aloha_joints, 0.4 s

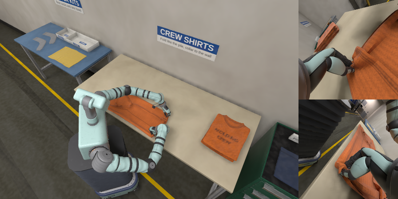R joints 62 23 -54 79 119 -94 -41, 432 27 19, -1 1 -100, -57 82 2, 3, tips 13 21 104, 18 36 103, 3 36 104. L joints 56 44 -47 76 92 -62 -3, 602 172 20, 0 0 -100, -64 77 0, 0, tips 13 -32 105, 18 -44 106, 6 -45 106. Torso joints 230. Base. Camera 274 -651 1317, 13 62 -77, 97 -25 -3
[0.980, 0.776, -0.812, 1.319, 1.605, -1.080, -0.058, 0.00, 0.013, -0.032, 0.105, 0.018, -0.044, 0.106, 0.006, -0.045, 0.106, 1.082, 0.395, -0.944, 1.376, 2.077, -1.644, -0.709, 0.03, 0.013, 0.021, 0.104, 0.018, 0.036, 0.103, 0.003, 0.036, 0.104, 0.230, 0.000, 0.000, 0.000]

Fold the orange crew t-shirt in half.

[1.008, 0.809, -0.819, 1.360, 1.630, -1.138, 0.002, 0.00, 0.016, -0.063, 0.088, 0.016, -0.023, 0.094, 0.004, -0.032, 0.099, 1.108, 0.409, -0.944, 1.421, 2.099, -1.650, -0.658, 0.00, 0.016, 0.052, 0.092, 0.015, 0.019, 0.093, 0.005, 0.028, 0.099, 0.230, 0.000, 0.000, 0.000]
